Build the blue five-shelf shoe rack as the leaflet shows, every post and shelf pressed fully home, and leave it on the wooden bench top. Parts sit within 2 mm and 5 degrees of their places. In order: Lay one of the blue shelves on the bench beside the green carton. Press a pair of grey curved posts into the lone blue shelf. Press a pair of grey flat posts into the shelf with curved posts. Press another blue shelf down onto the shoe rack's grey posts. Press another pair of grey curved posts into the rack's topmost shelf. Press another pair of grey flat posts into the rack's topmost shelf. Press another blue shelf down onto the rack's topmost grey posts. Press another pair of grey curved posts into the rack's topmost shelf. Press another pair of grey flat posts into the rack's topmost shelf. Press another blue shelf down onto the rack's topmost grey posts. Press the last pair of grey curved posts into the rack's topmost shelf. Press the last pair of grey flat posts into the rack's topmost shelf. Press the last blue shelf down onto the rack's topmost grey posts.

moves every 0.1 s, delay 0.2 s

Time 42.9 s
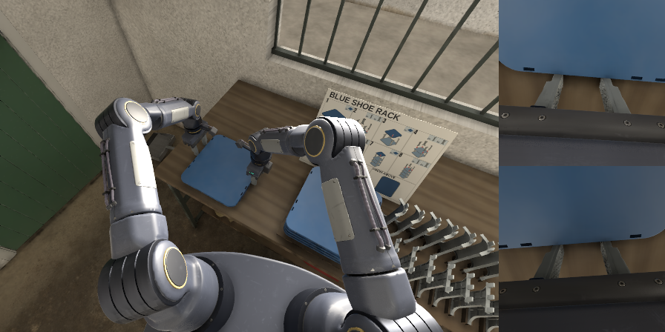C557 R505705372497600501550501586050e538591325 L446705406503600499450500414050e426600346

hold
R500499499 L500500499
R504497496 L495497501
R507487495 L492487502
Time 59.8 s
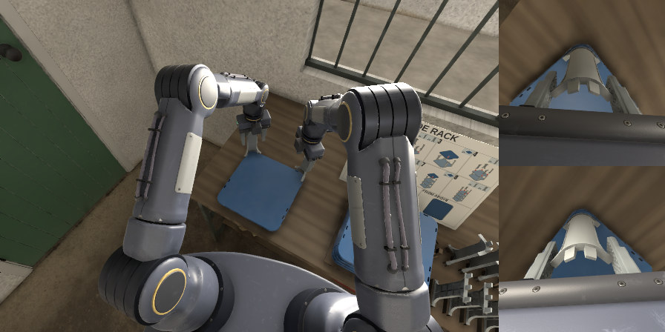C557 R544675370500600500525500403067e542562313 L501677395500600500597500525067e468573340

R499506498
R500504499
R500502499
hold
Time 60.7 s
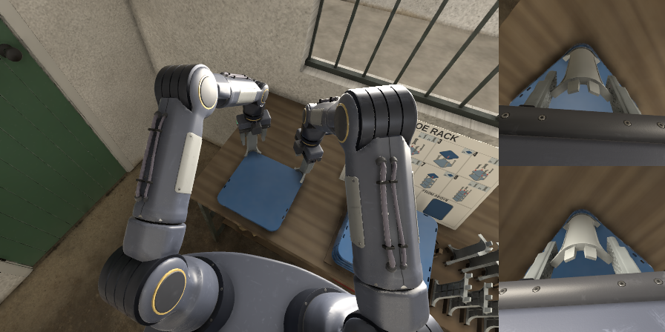C557 R544678370500600500525500403067e542564314 L501678395500600500597500525067e468573340

R500509499 L500509499
R500509499 L500508499
L500507499500500500500
hold
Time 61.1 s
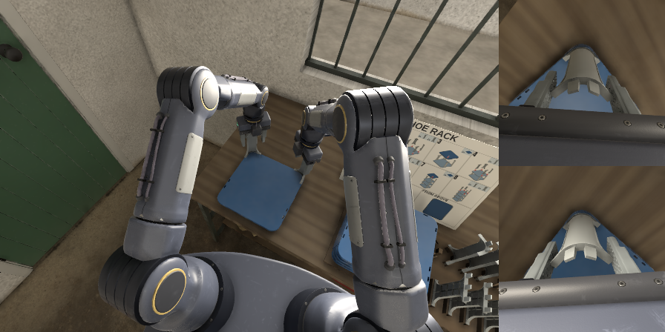C557 R544680370500600500526500403067e542566315 L501680396500600500597500526067e469575342

L500504499
R500504499500500500500
hold
R500504499500500500521 L500503498500500500521
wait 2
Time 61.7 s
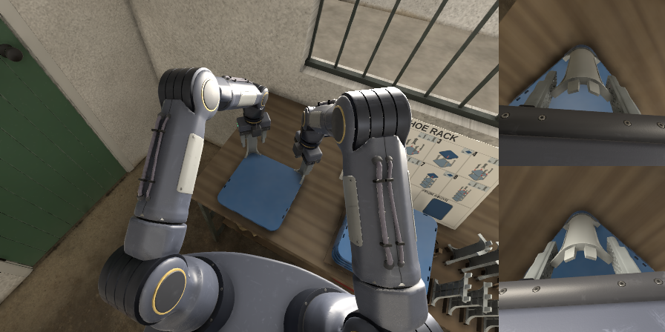C557 R544681371500600500526500403067e542566316 L501681396500600500597500526067e469575342

hold
hold
hold
R500495498 L500496499
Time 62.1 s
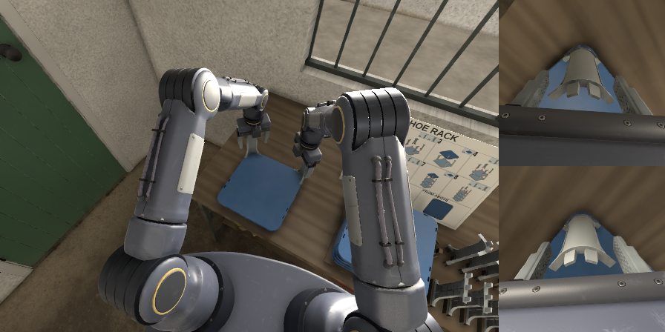C557 R544682370500600499526499403088e542567315 L501682395500600500597500526088e469575341

R500484499 L500484500
R500471499 L500470499
R500459499 L500458498
R501456499500500500506 L500455498500501500506
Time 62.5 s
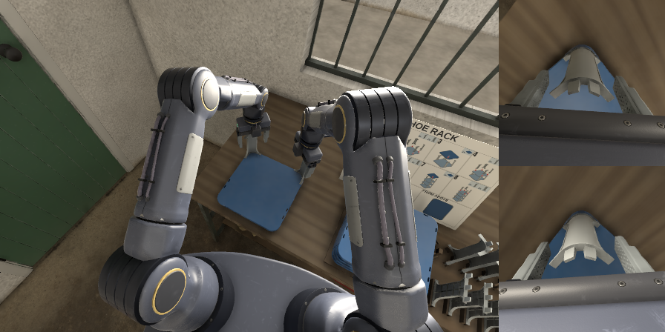C557 R544677370500600500526499403088e542563313 L501677396500600500597500526088e468571339

R500464501 L500463494500507500500
R500474504500499500500 L500474489500514500500
R499482507499498500500 L500482481500525500500
R499484509500497500500 L501484476500534500500
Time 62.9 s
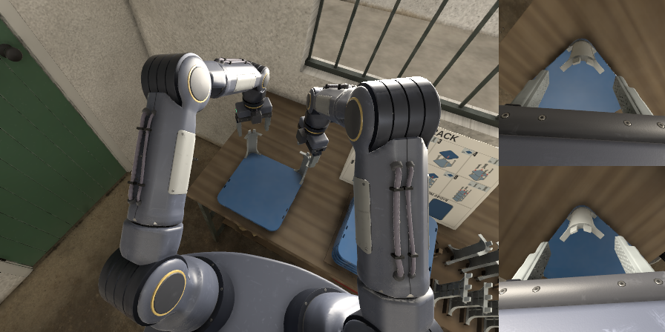C557 R544661371500600500526500403088e543555307 L501661394500600500598499519093e465562335

R499486511500497500500 L501485472500540501500
R500486512500497500500 L502486471500541501500e483487491
R501487514500497500500 L503486473500541500500
R502486516500497500500 L504486475499541500500
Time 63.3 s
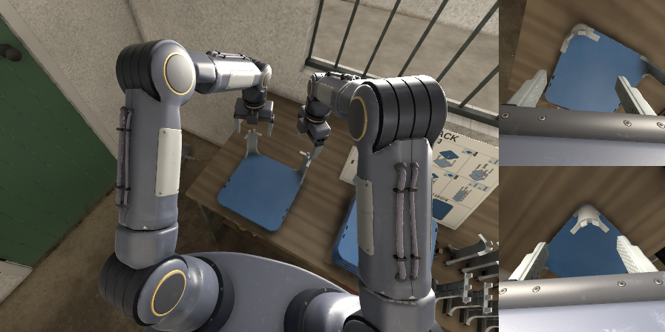C557 R544655375500600499530499405094e543556308 L501654384500600500595500468094e458555330

R504484519500497500500 L506485478499541500500
R506484520501497500500 L507484481500539500500
R505486517 L506485486500532500500
R504489512500499500500 L504489491500522501500
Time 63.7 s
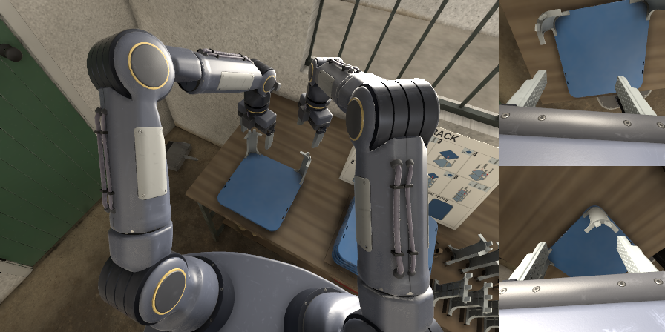C557 R545649383500600499534499406094e545560311 L503648374500600500560500420094e453551326

R502494506 L503494495500511500500
R501498501 L502497498500503500500
L500499499
hold
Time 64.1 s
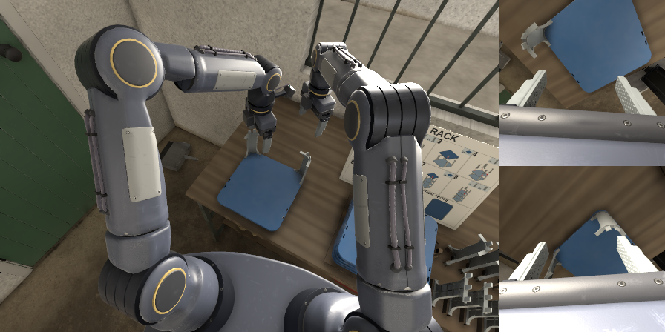C557 R546645388500600499535499407094e545562313 L505644371500600500536500407094e451550325

hold
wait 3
L499500499
hold
hold
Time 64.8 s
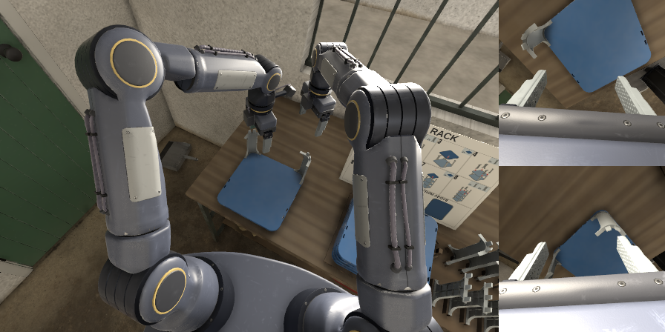C557 R547645388500600499535499406094e546562313 L504645371500600500536500407094e452550325

hold
B500499498
B499496491
L501499498 B497492480
B494487470
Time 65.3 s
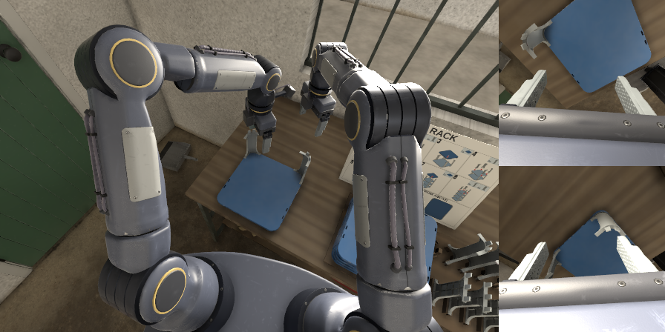C557 R547645387500600499535499407094e545562313 L504645371500600500536500407094e451550325

R502499498 B493483460
B491479450
B490475441
B488473435
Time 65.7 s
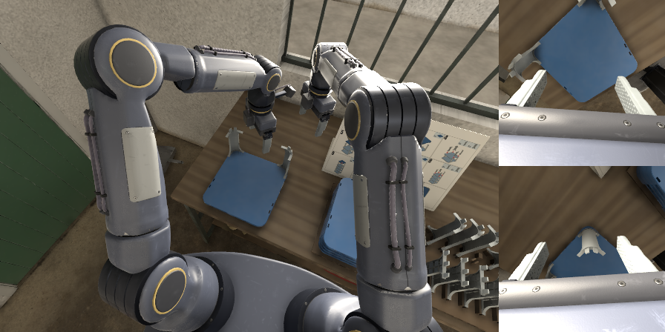C557 R547645387500600499535499406094e546562313 L505645371500600500536500407094e452550325

B487470428
B486468423
B485467419
B484466418
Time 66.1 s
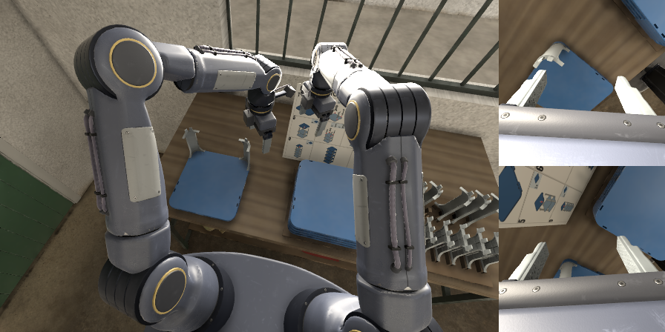C557 R547645387500600499535499406094e546562313 L504645371500600500536500407094e452550325

B485466419
B485466418
B486468422
B487470428
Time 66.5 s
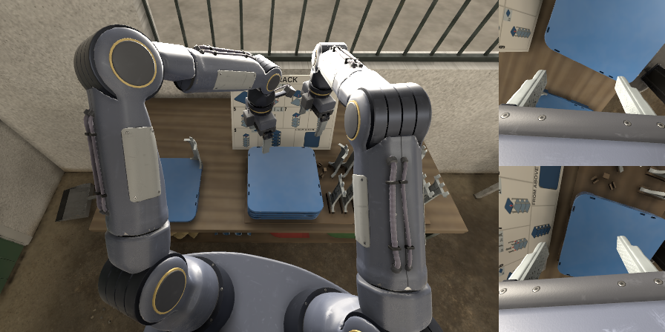C557 R546645387500600499535499406094e545562313 L504645371500600500536500407094e451550325

B487471430
B489475439
B490478446
B492481455
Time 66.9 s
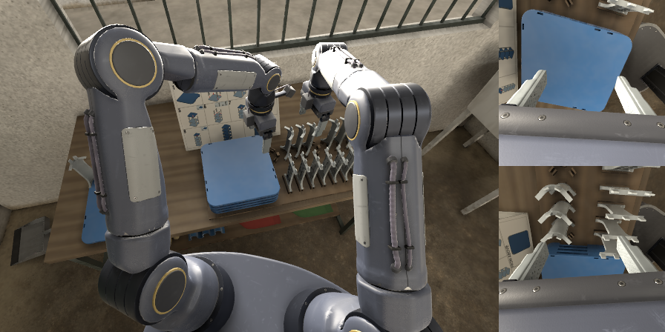C557 R546645388500600499535500406094e545562313 L504645371500600500536500407094e451550326

B494485464
B496489474
B498494485
hold
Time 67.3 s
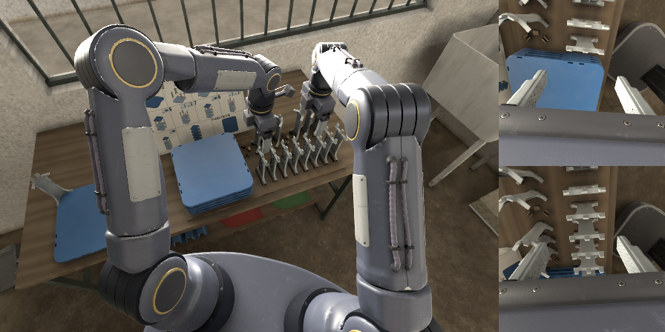C557 R546645388500600499535500406094e544562314 L504645371500600500536500407094e450550326

hold
hold
hold
hold
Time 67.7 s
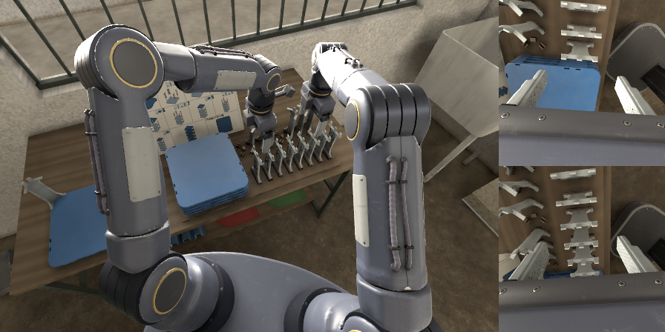C557 R547645388500600499535499407094e546562313 L504645371500600500536500407094e452550325

R500513500 L500513500
R498528500 L499528501
R498541501500499500500 L499540501
R498544501 L499544501
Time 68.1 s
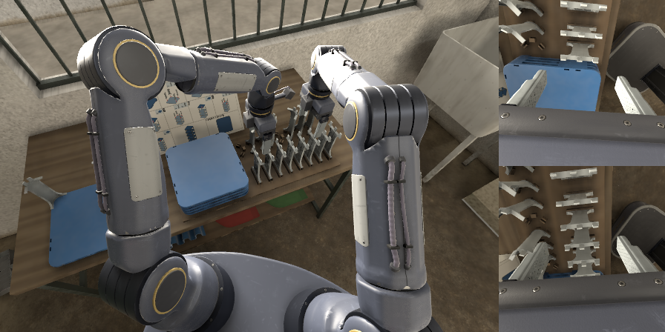C557 R546651388500600499535499407094e545565315 L504650372500600500536500407094e453552328

R498546500 L499547500
R499546500 L499547499
R500540499 L500541499
R500530499 L500531499
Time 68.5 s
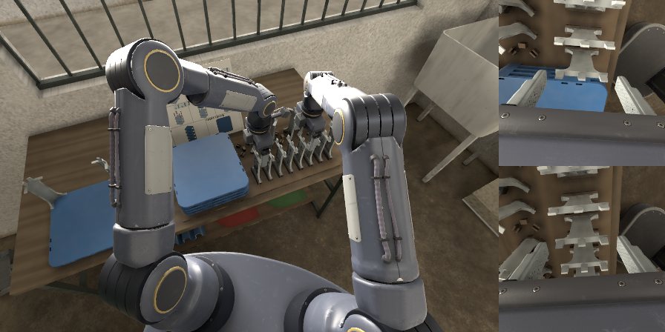C557 R546671389500600499536499407094e545574320 L504670372500600500536500407094e457561335

R500516498 L500517499
hold
hold
R500498500501500500460 L500498499500500500460
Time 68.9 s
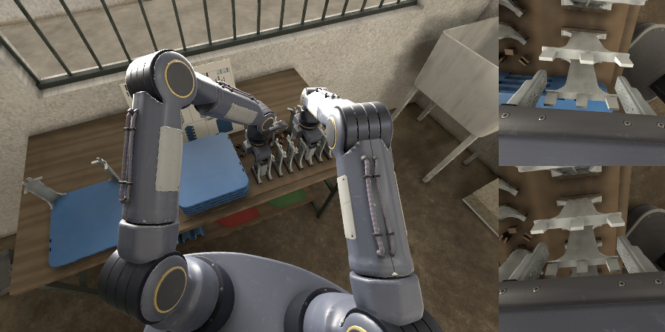C557 R546679388500600499536499407094e544579322 L504679372500600500536500407094e459566338

R500499500500500500460 L500499499500500500460
R500499499500500500460 L500499499500500500460
R500499499500500500460
R500499499500500500460 L500499499500500500460
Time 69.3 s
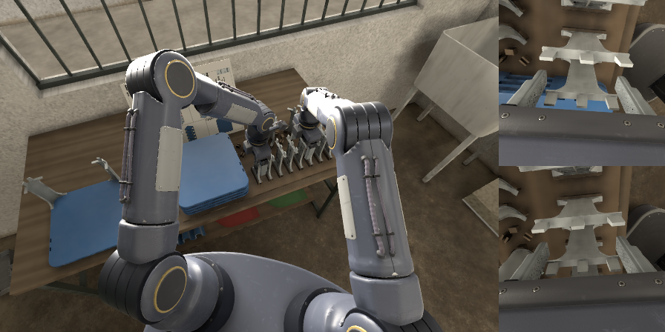C557 R546679389500600500536500407077e544579322 L504679372500600500536500407084e459566338

R500499499500500500490 L500499499500500500490
R500499499500500500490 L500499499500500500490
R500499499500500500490 L501499499500500500490
hold
hold
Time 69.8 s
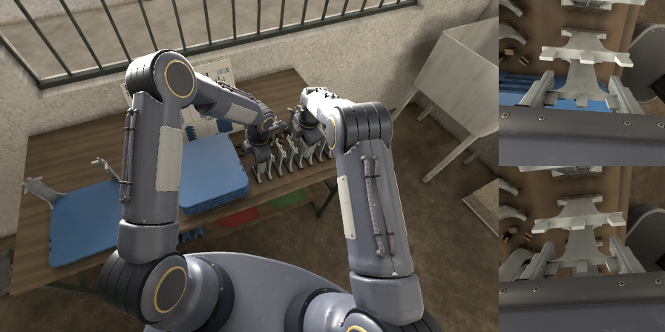C557 R545679389500600499536499407074e544579322 L504679372500600500536500407075e459566338

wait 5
R501499498
hold
hold
hold
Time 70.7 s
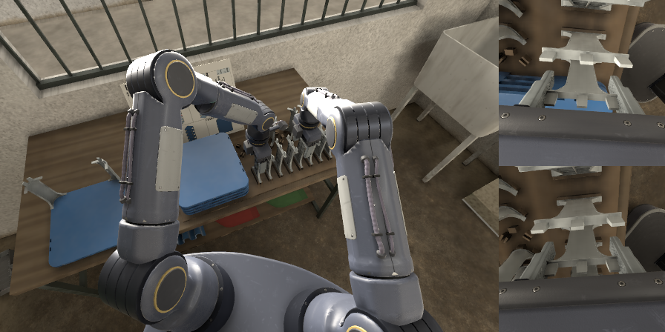C557 R546679388500600499536499407074e544579322 L504679372500600500536500407075e459566338

R500488499 L501488499
R500474499 L501475499
R500459498 L500459499
R501449498 L499449499
R500439499 L500439499
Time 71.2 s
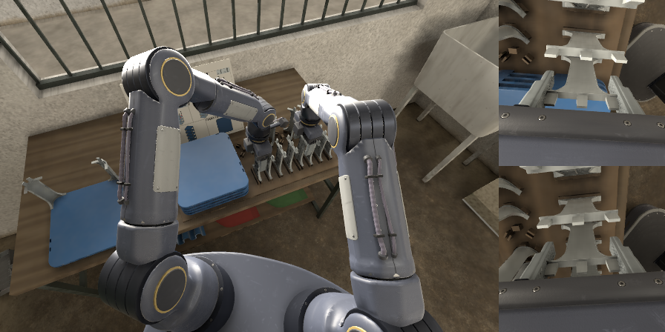C557 R546672388500600500536500407074e545573319 L504672372500600500536500407075e457560334

R500437499 L500437498500499500500
R498445497500500500500 L497445499500497500500
R494455495500501500500 L492455499500492500500
R486468491500504500500 L480468499500481500500
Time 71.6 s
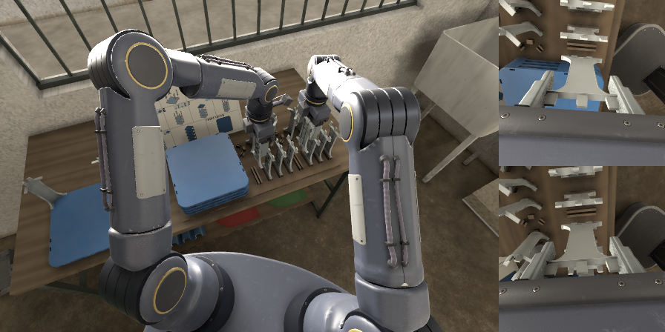C557 R545644388500600500536500407074e545562313 L503644372500600500538500407075e452549325

R478478487500507500500 L469478500500471500500
R474485484500509500500 L463485500500464500500
R474488483500510500500 L461488501500460500500
R476490484500510500500 L462490501499460500500
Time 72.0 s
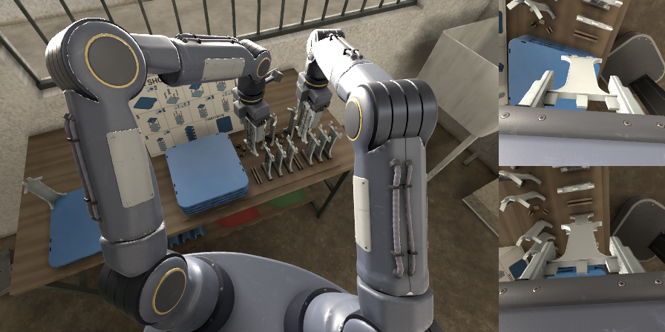C557 R539635385500600500529500404074e541556307 L494635372500600500565500424075e446543317

R476491484500510500500 L463491502499459500500
R477493485500509500500 L465493502500459501500e489495490
R479494485500509500500 L466494502500460501500
R480496485500510500500 L466495503500460501500
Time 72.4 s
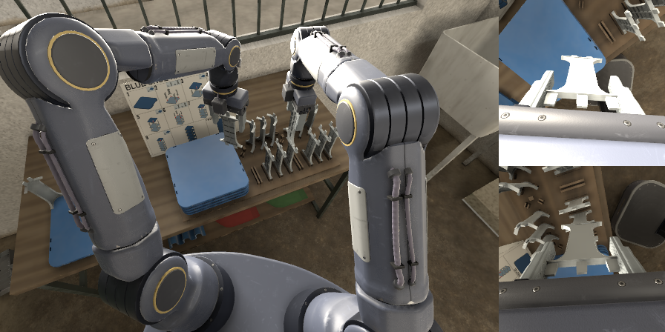C557 R528631378500600500515500401074e536551302 L478631374501600500596499474075e441540311

R480497486500510500500 L468496503500460500500
R480499487500509500500 L469498503500460500500
R481499487500509501500 L468499505500459500500
R481501487500510501500 L468501505500460500500
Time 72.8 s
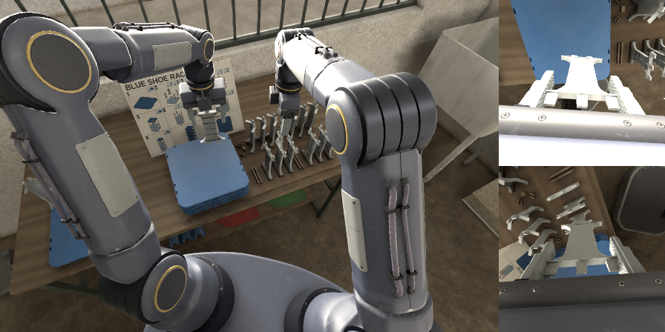C557 R519629373500600500501500400074e531548298 L464629375500600500594500533075e438538308

R480502488500510500500 L467502505501460501500
R479504488500509500500 L467503504501461501500
R478504488500508500500 L467503504500463500500
R481504490500507500500 L472503503500471500500
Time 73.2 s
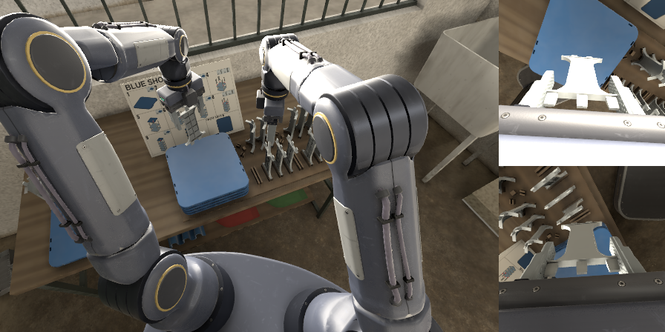C557 R509631368500600500485500401074e526547295 L448630378500600500553500585075e437538308

R485503492500505500500 L478503501500478500500
R494501496 L490501500500489501500
hold
R501499499
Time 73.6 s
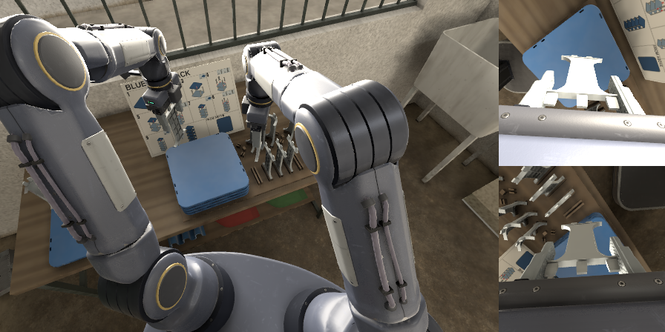C557 R503632365500600500478500403074e522548293 L439632380500600500523500597075e436539309

hold
hold
hold
hold
hold
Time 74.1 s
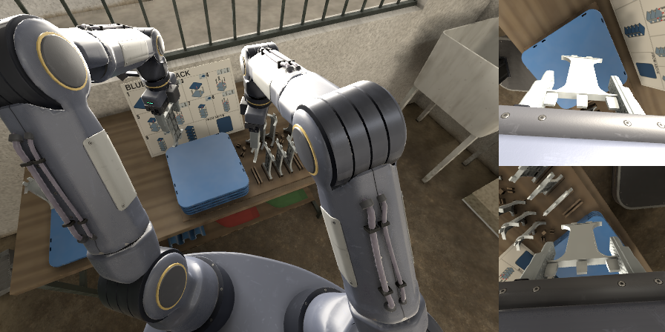C557 R503632365500600500478500403074e522548293 L439632380500600500523500597075e436539309

L501498498
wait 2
L501499499
B500502503
B498506512
B496513525
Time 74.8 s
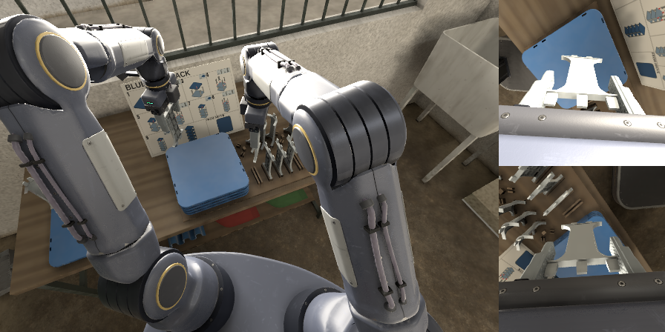C557 R503632365500600500478500403074e522548293 L438632380499600500523500597075e436539309

L499499498501500499500 B494520539
B492527552
L498500499 B490532562
B488535568
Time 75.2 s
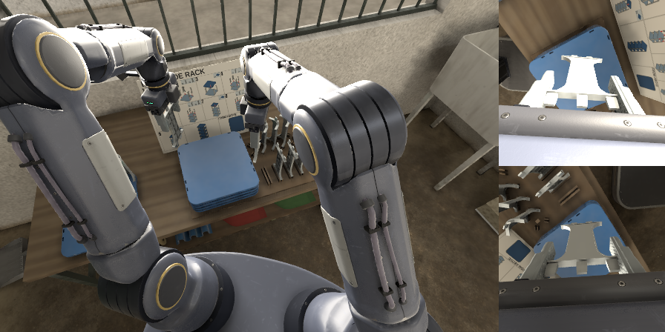C557 R502632365500600500478500403074e521548293 L438631379500600500523500597075e435539308

B487538575
B487538576
B487538576
B488536572
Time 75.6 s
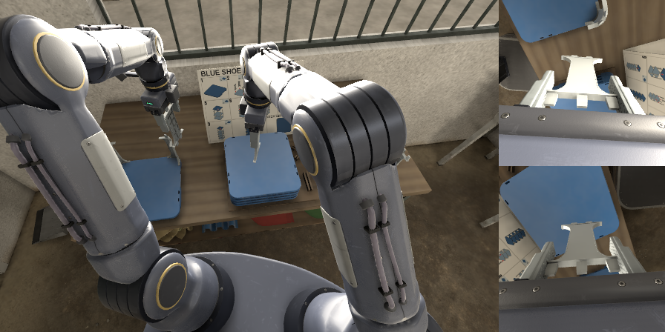C557 R503632365500600500478500403074e518548293 L438632379500600500523500597075e431539306

B489533566
B490530560
B492525549
B494519536
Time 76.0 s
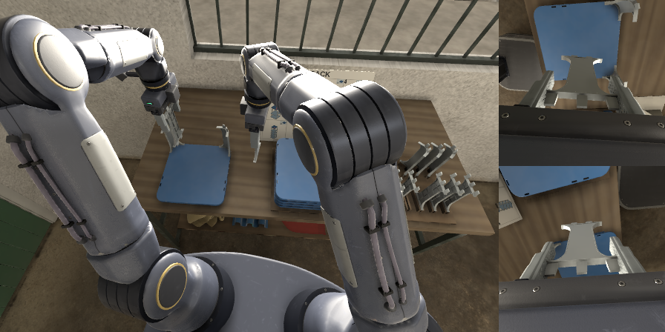C557 R503632365500600500478500403074e523548293 L439632379500600500523500597075e436539308

B497511522
hold
hold
hold
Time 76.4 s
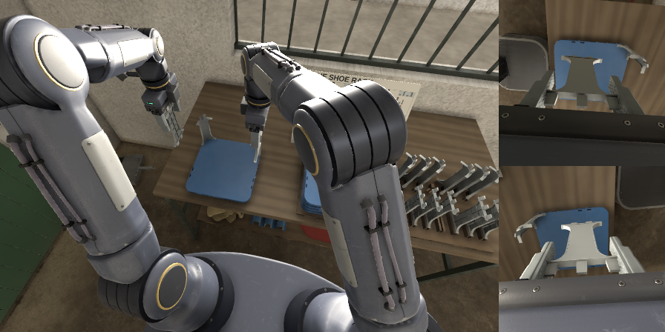C557 R503632365500600500478500403074e523548293 L439632380500600500523500597075e437539309

hold
hold
hold
hold
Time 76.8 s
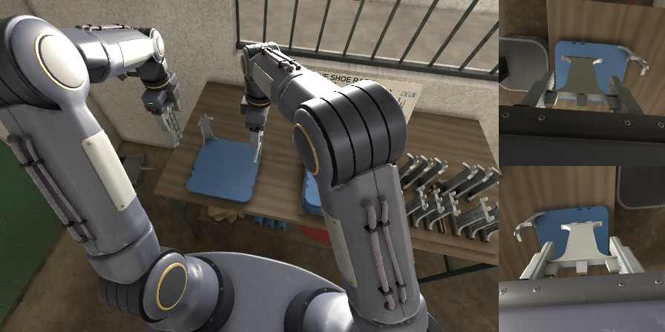C557 R503632365500600500478500403074e522548293 L439632380500600500523500597075e436539308

R500514498 L502513497
R499530497 L503530496
R498548496 L503548495
R497559496 L504558494
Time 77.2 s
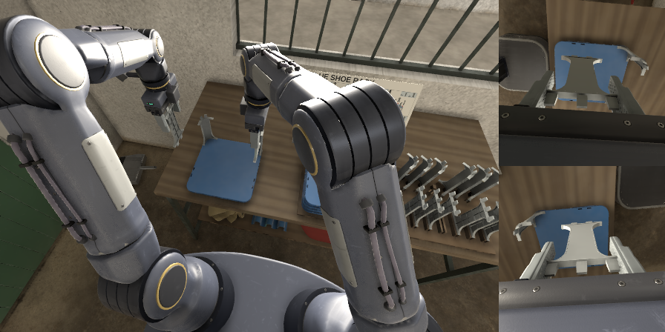C557 R502636365500600500478500403074e521549295 L439636379500600500523500597075e436540311

R498564496 L505562493
R498560496 L504559494500499501500
R498548496 L504548495
R500532497 L503532496
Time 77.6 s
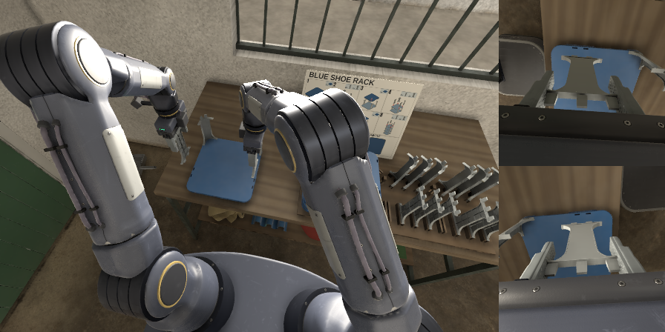C557 R501665363500600499478499403074e516560302 L441664377500600500522500597075e439548322

R501516498 L502515497
hold
hold
hold
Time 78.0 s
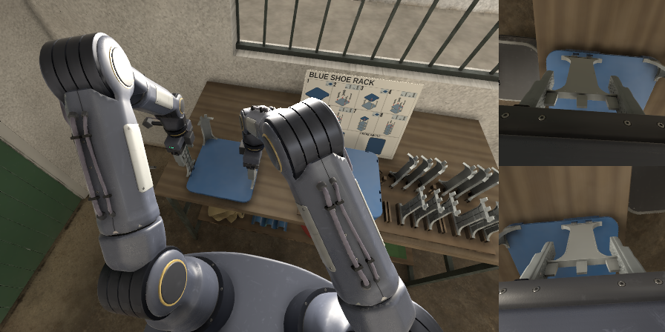C557 R501674363500600500478500403074e515564305 L441673376499600500522500598075e440553327

L500499499
hold
L500499499
L499499499
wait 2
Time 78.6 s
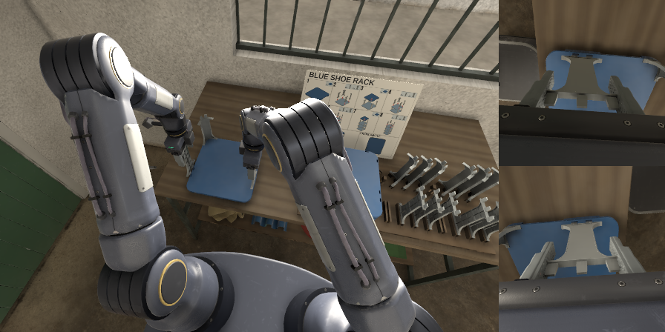C557 R501674363500600500478500403074e515564305 L441673376499600500522500598075e440553327

hold
R500504498 L502504500
R500509498 L502509500
R501511499 L501510500
R501508499 L501507499
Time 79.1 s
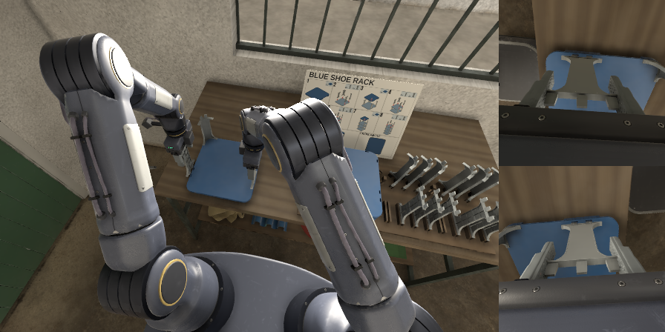C557 R501675363500600500478500403074e514565305 L441674376499600500522500598075e440554328

L501503499
hold
R501499500499499500500
hold
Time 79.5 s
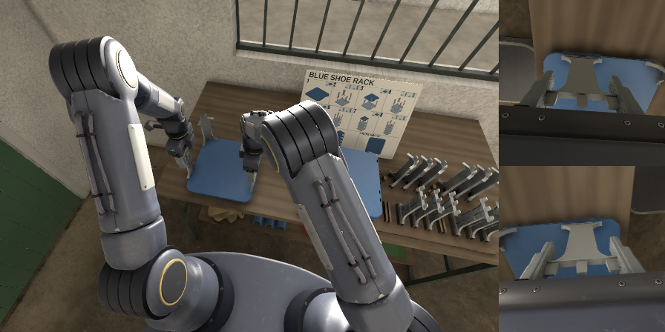C557 R501678363500600500478500403074e514566306 L441676377499600500522500598075e440555329

R501500499500500500500
hold
hold
L501497498
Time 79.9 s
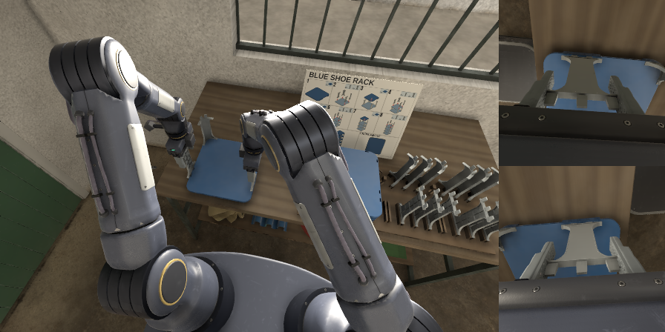C557 R501678363500600499478499402074e514567307 L441676377499600500522500598075e440555329

L501492498
L501492499
hold
L500498499
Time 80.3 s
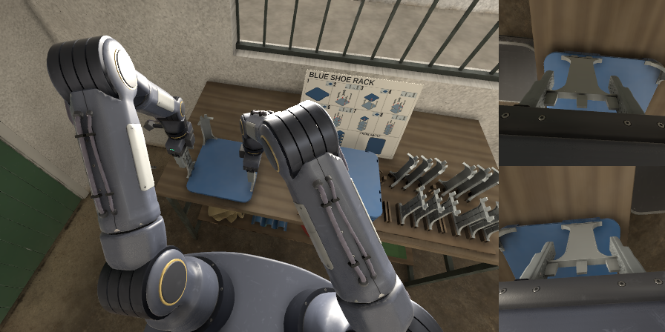C557 R501678363500600499478499402074e515566306 L441675376499600500522500598075e440554328

hold
L501499498
L502502498
L502505499
L502506499500501499500
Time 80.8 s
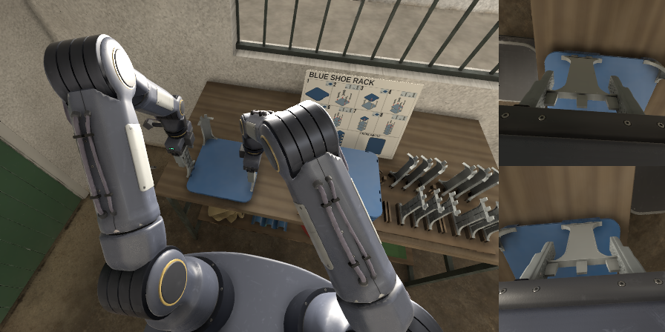C557 R501678363500600499478499402074e515566306 L441675376499600500522500598075e440554328

L501505499
L501502499501500500500
L501500499
hold
